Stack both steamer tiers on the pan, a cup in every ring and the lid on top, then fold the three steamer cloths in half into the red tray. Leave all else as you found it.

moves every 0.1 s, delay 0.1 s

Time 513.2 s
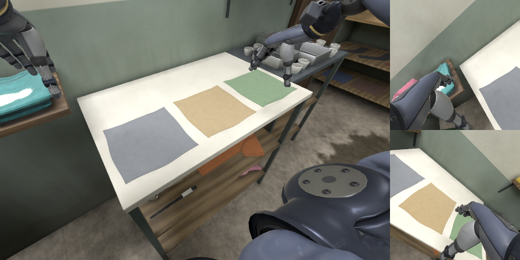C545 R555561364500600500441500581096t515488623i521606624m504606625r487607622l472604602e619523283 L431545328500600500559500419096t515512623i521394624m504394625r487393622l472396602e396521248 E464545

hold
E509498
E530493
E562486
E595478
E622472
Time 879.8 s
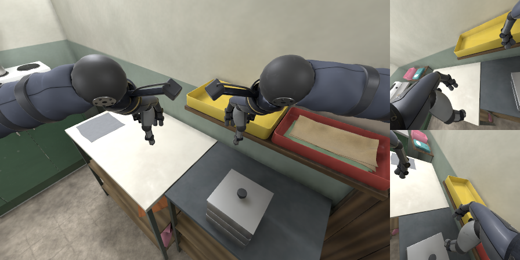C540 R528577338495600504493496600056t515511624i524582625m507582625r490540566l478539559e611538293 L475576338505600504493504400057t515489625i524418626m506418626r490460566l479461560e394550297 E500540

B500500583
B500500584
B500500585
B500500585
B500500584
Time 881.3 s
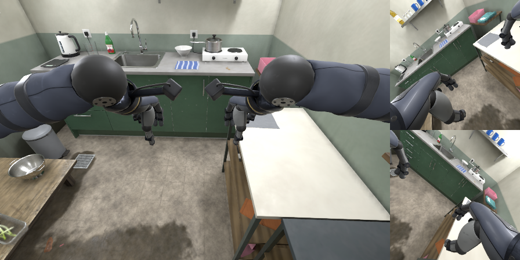C540 R528577338495600504493496600056t515511624i524582625m507582625r490540566l478539559e611538294 L475577338505600504493504400057t515489625i524418626m506418626r490460566l479461560e394550297 E500540

B500500555
B500500551
R501500499 B500500547
B500500542
L501500500 B500500536
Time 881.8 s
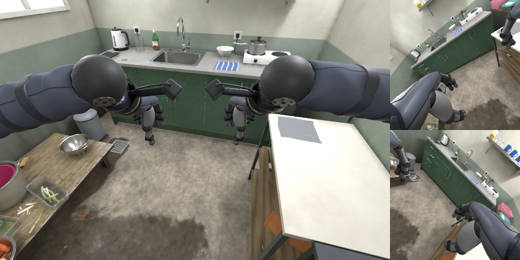C540 R528577338495600504493496600056t515511624i524582625m507582625r490540566l478539559e611538294 L475577338505600504493504400057t515489625i524418626m506418626r490460566l479461560e394550297 E500540

R501499500 B500500531
B500500526
B500500521
R501500500 L501499500 B500500515
R502500499 L502499500 B500500510
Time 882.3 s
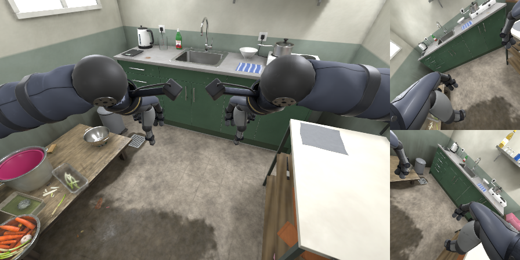C540 R528576338495600504493496600056t515511624i524582625m507582625r490540566l478539559e612538293 L476576338505600504493504400057t515489625i524418626m506418626r490460566l479461560e395550297 E500540

hold
R501500500
hold
hold
hold
B502500500
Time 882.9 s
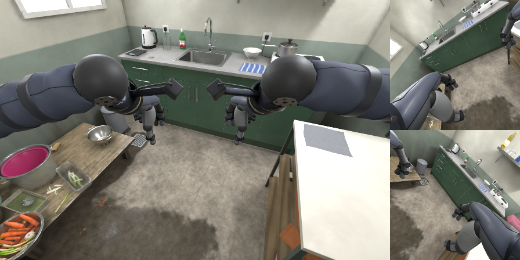C540 R528576338495600504493496600056t515511624i524582625m507582625r490540566l478539559e612538293 L476576338505600504493504400057t515489625i524418626m506418626r490460566l479461560e394550297 E500540

B507500498
B515500494
B523500490
B531500487
B539499483
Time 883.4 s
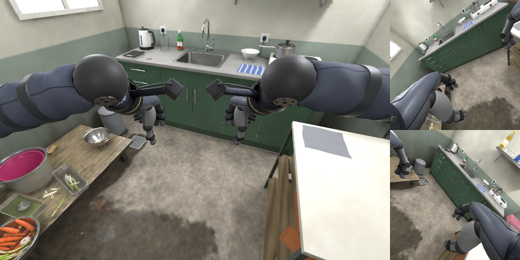C540 R528576338495600504493496600056t515511624i524582625m507582625r490540566l478539559e612538294 L476576338505600504493504400057t515489625i524418626m506418626r490460566l479461560e394550298 E500540

B545499480
B551499480
R501500501 B556499479
B561499476
L501501502 B564498474
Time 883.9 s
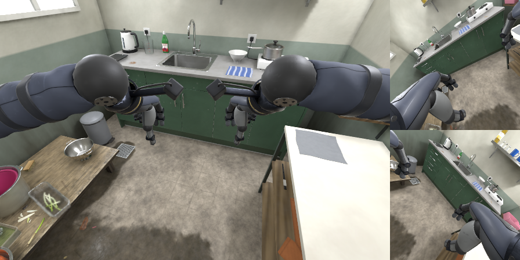C540 R529576338495600504493496600056t515511624i524582625m507582625r490540566l478539559e612538294 L476576338505600504493504400057t515489625i524418626m506418626r490460566l479461560e395550298 E500540

B567498472
B568498473
B568498474
B567498474
B565498474
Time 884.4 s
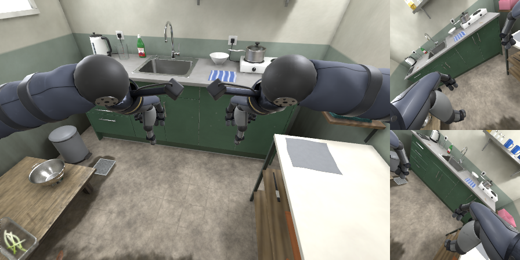C540 R529576338495600504493496600056t515511624i524582625m507582625r490540566l478539559e612538293 L476577338505600504493504400057t515489625i524418626m506418626r490460566l479461560e395550297 E500540

B562498475
B558499477
B554499480
B548499481
B542499483
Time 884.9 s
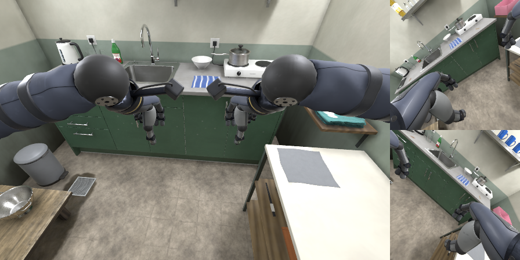C540 R529577338495600504493496600056t515511624i524582625m507582625r490540566l478539559e612538294 L476577338505600504493504400057t515489625i524418626m506418626r490460566l479461560e395550300 E500540

L499499497 B535499486
B527500489
B519500494
B511500496
hold
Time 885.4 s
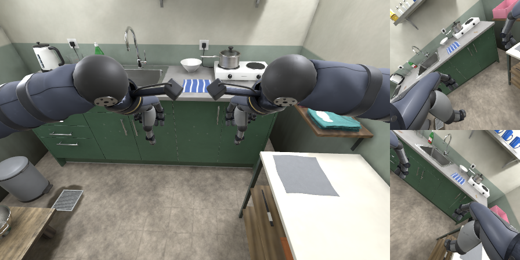C540 R529577338495600503493496600056t515511624i524582625m507582625r490540566l478539559e612538292 L476577338505600504493504400057t515489625i524418626m506418626r490460566l479461560e394550296 E500540

B504500499
B511500499
B518500499
B524500500
B530500500
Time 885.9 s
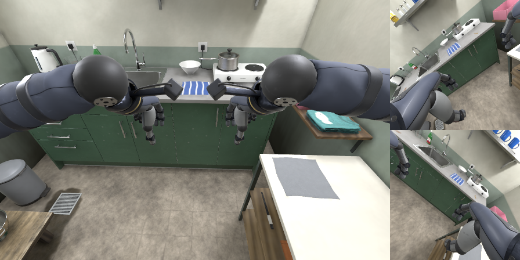C540 R529576338495600504493496600056t515511624i524582625m507582625r490540566l478539559e612538296 L476576338505600504493505400057t515489625i524418626m506418626r490460566l479461560e394550300 E500540

B536500501
B542500501
B547500500
B551500500
B556500500
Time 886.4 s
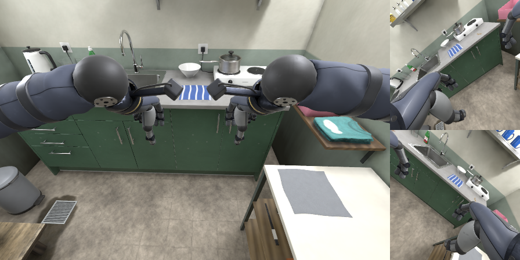C540 R529576338495600504493496600056t515511624i524582625m507582625r490540566l478539559e612538297 L476576338505600504493504400057t515489625i524418626m506418626r490460566l479461560e394550301 E500540

B560500500
L500500501 B563500500
B565500500
B567500500
B569500500
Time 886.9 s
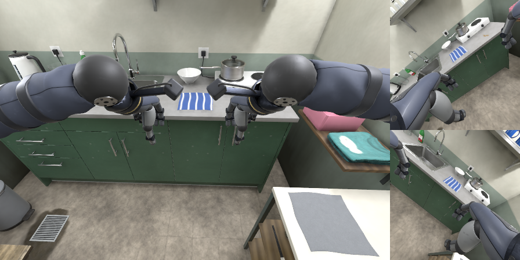C540 R529576338495600504493496600056t515511624i524582625m507582625r490540566l478539559e612538297 L476576338505600504493504400057t515489625i524418626m506418626r490460566l479461560e394550301 E500540

B570500499
B570500499
B569500500
B568500500
B567500500
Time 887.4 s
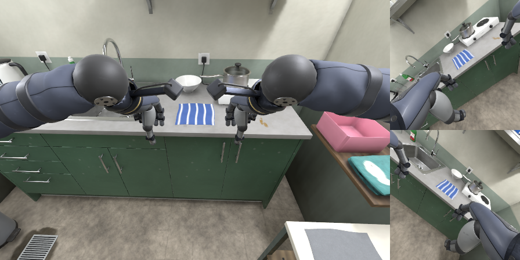C540 R529576338495600504493496600056t515511624i524582625m507582625r490540566l478539559e612538297 L476576338505600504493504400057t515489625i524418626m506418626r490460566l479461560e394550301 E500540

B565500500
B562500500
B558500499
B554500499
B550500500
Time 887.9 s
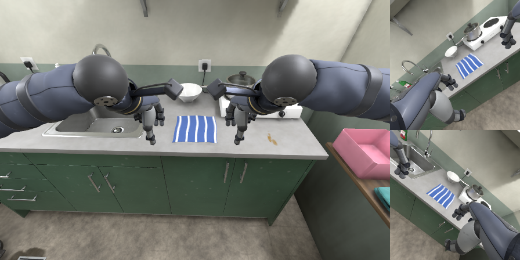C540 R529577338495600503493496600056t515511624i524582625m507582625r490540566l478539559e612538295 L476577338505600504493504400057t515489625i524418626m506418626r490460566l479461560e394550300 E500540

B545500500
B540500500
B534500500
B528500500
B522500500
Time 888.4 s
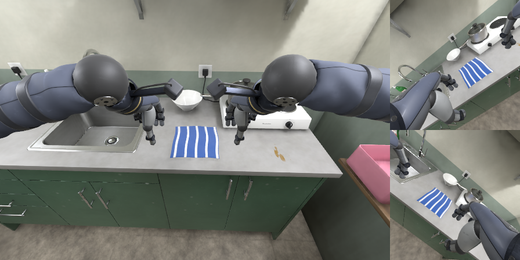C540 R529577338495600503493496600056t515511624i524582625m507582625r490540566l478539559e612538294 L476577338505600504493504400057t515489625i524418626m506418626r490460566l479461560e394550298 E500540

B516500500
B509500500
B503500499
B500500495
B499500489
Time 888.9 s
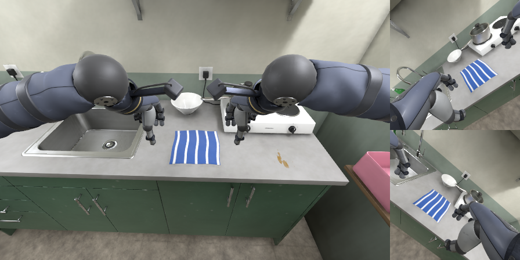C540 R529576338495600504493496600056t515511624i524582625m507582625r490540566l478539559e612538293 L476576338505600504493504400057t515489625i524418626m506418626r490460566l479461560e394550297 E500540

B500500482
B500500475
L502500502 B500500469
B500500464
R501500499 B500500458
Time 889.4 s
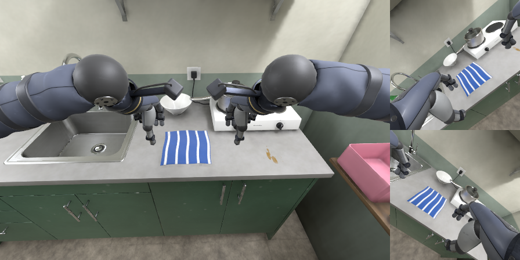C540 R529576338495600504493496600056t515511624i524582625m507582625r490540566l478539559e613538291 L476576338505600504493504400057t515489625i524418626m506418626r490460566l479461560e396550299 E500540

B500500452
R501500499 L501500499 B500500447
B500500443
R501500500 B500500438
B500500434
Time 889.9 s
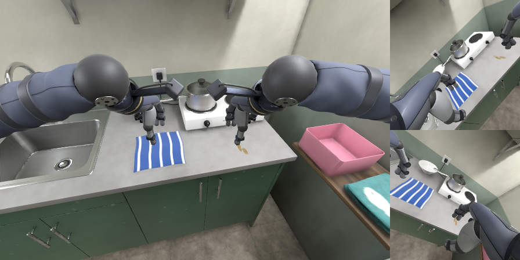C540 R529577338495600504493496600056t515511624i524582625m507582625r490540566l478539559e614538290 L476576338505600504493504400057t515489625i524418626m506418626r490460566l479461560e397550300 E500540

R501499499 B500500430
B500500427
L501500500 B500500423
B500500421
B500500419
